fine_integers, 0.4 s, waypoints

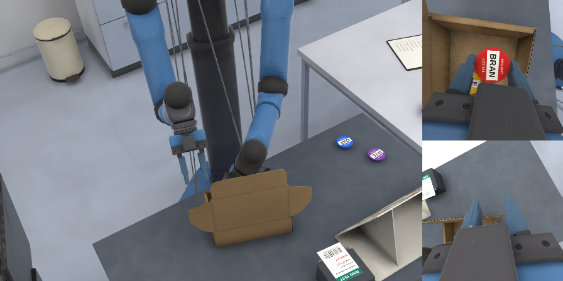R 615 -137 345, 66 5 -75, 7 -100 0, 40. L 505 -53 91, -2 -41 -91, -100 4 0, 56. Base. Camera 1591 -120 1412, -72 3 -69, 14 98 -11
61452,-13657,34539,-29145,-1011,-10935,3989,50541,-5300,9054,19494,-20214,4112,5573,0,0,0

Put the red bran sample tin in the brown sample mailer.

61491,-13655,34509,-29147,-1017,-10929,3989,50580,-5261,2681,19441,-20272,4152,4587,14,-3,2
